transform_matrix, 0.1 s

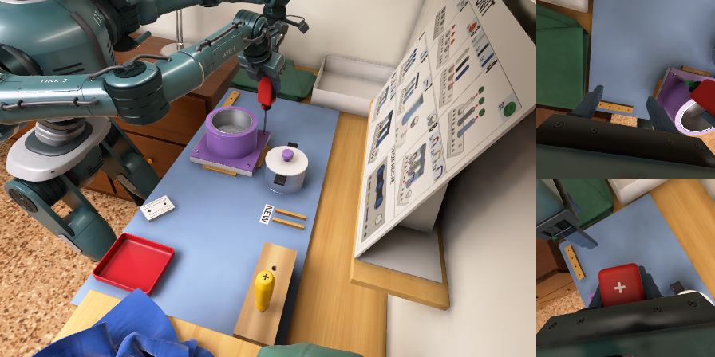R 469 235 203, 13 47 -87, 96 -26 0, 42. L 434 368 181, 0 0 -100, 0 -100 0, 76. Base. Camera 661 -544 654, -15 68 -71, 96 28 7
right matrix: 0.229 0.964 0.133 0.469 0.840 -0.265 0.473 0.235 0.492 0.003 -0.871 0.203; gripper: 0.042
left matrix: 1.000 -0.003 -0.005 0.434 -0.003 -1.000 0.002 0.368 -0.005 -0.002 -1.000 0.181; gripper: 0.076
base: 0.000 0.000 0.000

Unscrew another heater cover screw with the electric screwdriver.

right matrix: 0.228 0.965 0.131 0.470 0.838 -0.263 0.477 0.236 0.495 0.001 -0.869 0.193; gripper: 0.032
left matrix: 1.000 -0.003 -0.006 0.435 -0.003 -1.000 0.001 0.369 -0.006 -0.001 -1.000 0.180
